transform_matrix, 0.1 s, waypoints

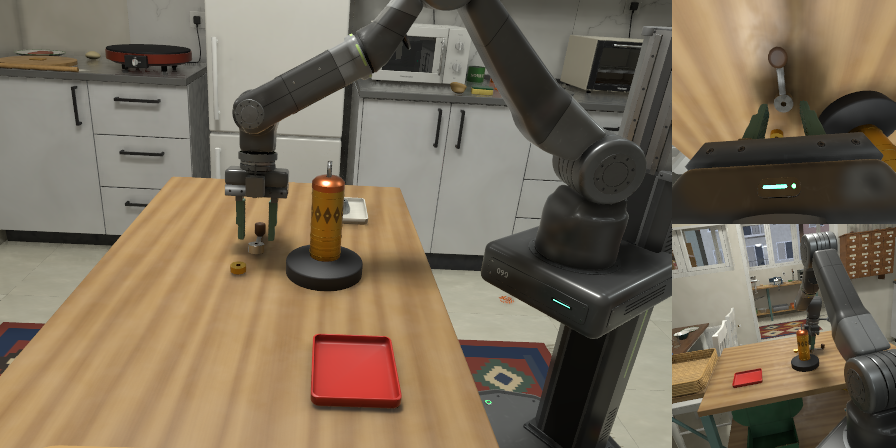R 569 -338 40, 8 12 -99, -82 57 0, 44. Camera 991 470 452, -55 -74 -39, -81 58 6
matrix: -0.562 -0.823 0.083 0.569 -0.815 0.568 0.115 -0.338 -0.142 -0.003 -0.990 0.040; gripper: 0.044

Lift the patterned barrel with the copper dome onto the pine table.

matrix: -0.574 -0.818 0.019 0.567 -0.818 0.575 0.024 -0.337 -0.031 -0.002 -1.000 0.092; gripper: 0.072
